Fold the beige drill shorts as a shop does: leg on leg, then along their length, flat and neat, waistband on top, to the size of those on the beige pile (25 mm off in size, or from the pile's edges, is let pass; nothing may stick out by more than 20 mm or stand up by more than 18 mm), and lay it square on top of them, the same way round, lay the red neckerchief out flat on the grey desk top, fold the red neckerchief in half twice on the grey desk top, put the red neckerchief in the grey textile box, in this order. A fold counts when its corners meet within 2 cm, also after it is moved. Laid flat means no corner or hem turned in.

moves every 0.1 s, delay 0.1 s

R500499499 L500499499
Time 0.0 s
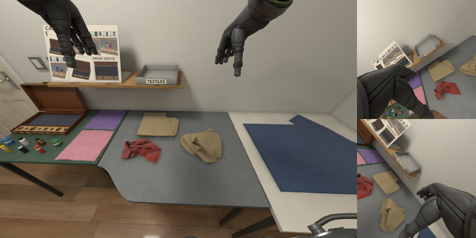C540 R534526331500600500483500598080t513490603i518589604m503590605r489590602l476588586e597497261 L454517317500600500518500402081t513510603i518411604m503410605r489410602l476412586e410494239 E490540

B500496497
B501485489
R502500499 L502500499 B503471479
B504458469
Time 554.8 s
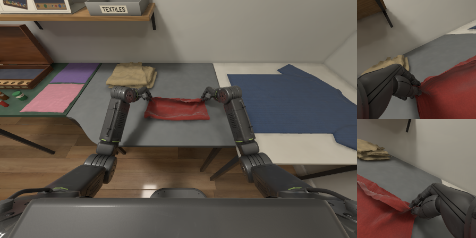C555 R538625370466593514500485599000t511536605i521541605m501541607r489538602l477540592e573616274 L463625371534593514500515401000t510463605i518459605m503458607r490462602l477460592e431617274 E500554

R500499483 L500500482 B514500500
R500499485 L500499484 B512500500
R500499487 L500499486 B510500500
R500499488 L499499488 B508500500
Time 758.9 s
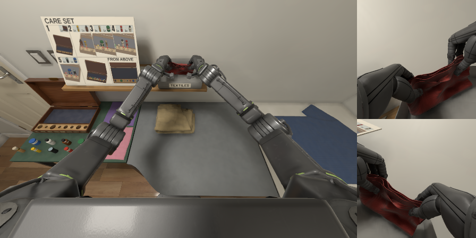C555 R518593402466572561500435576000t513531606i521542606m504544606r490537602l477540592e578590298 L493594402535572560499565424000t513465603i516453605m504455605r489458602l477457592e439599296 E500554

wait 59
R500500498 L499500497
R499502496499500500500 L499501496499500500500
R499503494498500500500 L499502494498500500500
R499503493497500500500 L500502494497500500500
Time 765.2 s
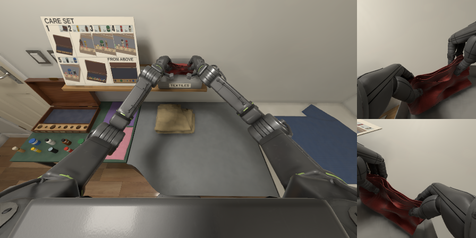C555 R518594401466572560500436577000t513531606i521542606m504544606r490537602l477540592e578590297 L493594402535573559499564423000t513465603i516453605m504455605r489458602l477457592e439599296 E500554

R500503493 L500503493
R500503493497501499500 L500503493497500500500
R500504493497501499500 L499503493497500500500
R500503493497500500500 L499503493497500500500
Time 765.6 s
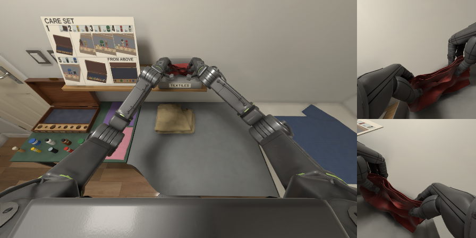C555 R518596399467575558501439579000t513531606i521542606m504544606r490537602l477540592e579590297 L493595400535574557499561421000t513465603i516453605m504455605r489458602l477457592e438600295 E500554

R500503493497500500500 L499503493497500500500
R500503494497500500500 L500503493497500500500
R500503493497500500500 L500503493497500500500
R500503493497500500500 L500503493496500500500
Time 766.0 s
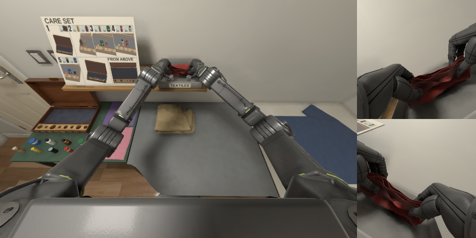C555 R518597398467576555501442581000t513531606i521542606m504544606r490537602l477540592e580590297 L493597398535576554499558419000t513465603i516453605m504455605r489458602l477457592e438600294 E500554

R500502493496500500500 L500503493496500500500
R499502493496500500500 L500502493496500500500
R500502493496500500500 L500502493496500500500
R500503493496500500500 L500502493496500500500
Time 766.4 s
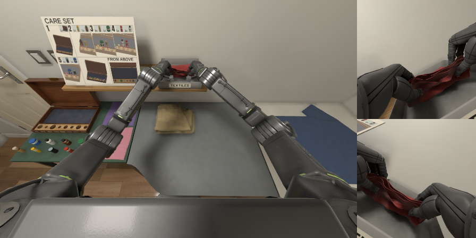C555 R518598395467579552501445584000t513531606i521542606m504544606r490537602l477540592e581590296 L493598396535579551499554416000t513465603i516453605m504455605r489458602l477457592e437600294 E500554

R500503493496500500500 L500503493496500500500
R500502494496500500500 L500503494496500500500
R500501495497500500500 L500502495
hold
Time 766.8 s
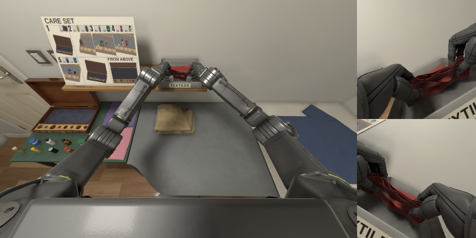C555 R518600394466581548501450586000t513531606i521542606m504544606r490537602l477540592e582590296 L493600394535581547499550414000t513465603i516453605m504455605r489458602l477457592e436601294 E500554

hold
hold
R499502498 L499501498
R499504497501500500500 L499503497501500500500
R500505496 L500505496
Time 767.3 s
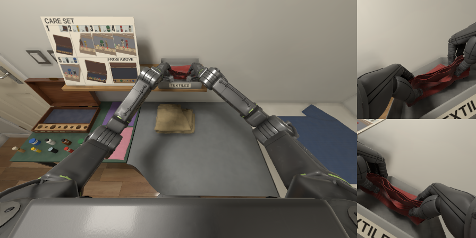C555 R518600393466582547501450587000t513531606i521542606m504544606r490537602l477540592e582590296 L493600393535581546499550413000t513465603i516453605m504455605r489458602l477457592e436601294 E500554

R500505496502500500500 L500506496502500500500
R500506496502500500500 L500506496
R499506496 L500506496502500500500
hold
